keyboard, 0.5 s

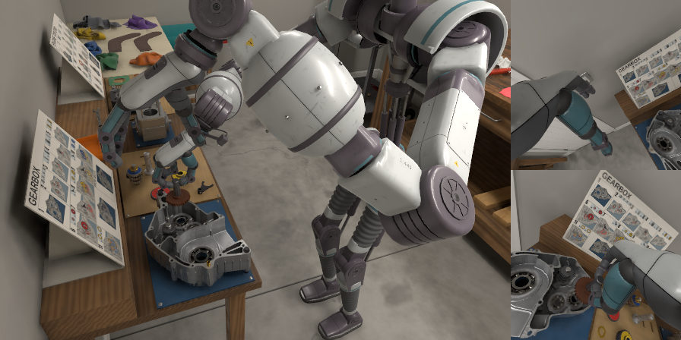R -210 713 839, -5 100 -2, -94 -5 -35, 6, tips 24 38 133, 27 72 136, 9 56 78. L -157 375 548, 0 100 1, 94 0 35, 119, tips 22 14 152, 30 -130 154, 6 -130 154. Base. Camera 895, 2 61 79, 100 -3 0

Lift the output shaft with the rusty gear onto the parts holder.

R> a7 r4 w97 x6
